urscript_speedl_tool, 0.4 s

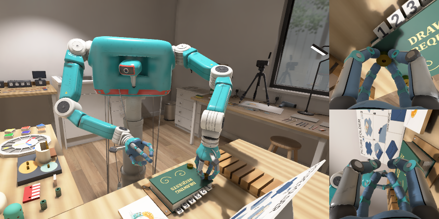R -46 368 589, 64 3 -77, 48 77 43, 20, tips 0 -17 123, 17 0 123, 0 17 123, -17 0 123. L 175 419 581, 0 100 1, -71 1 -71, 23, tips 0 18 123, 19 0 124, 0 -18 124, -17 0 124. Base. Camera 477, 1 29 96, 100 -5 0

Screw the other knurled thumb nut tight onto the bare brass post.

speedl(in_tool([0.000, 0.000, 0.000, 0.00, 0.00, 0.00]), a=5) # right
rq_move(215) # right
set_thumb([0.000, 0.000, 0.000]) # right
set_index([0.000, 0.000, 0.000]) # right
set_middle([0.000, 0.000, 0.000]) # right
set_ring([0.000, 0.000, 0.000]) # right
speedl(in_tool([0.003, -0.003, 0.001, 0.01, 0.00, 1.81]), a=5) # left
rq_move(243) # left
set_thumb([0.000, -0.012, -0.005]) # left
set_index([-0.017, 0.000, -0.009]) # left
set_middle([0.000, 0.019, -0.009]) # left
set_ring([0.020, 0.000, -0.009]) # left
set_base([0.000, 0.000, 0.000])
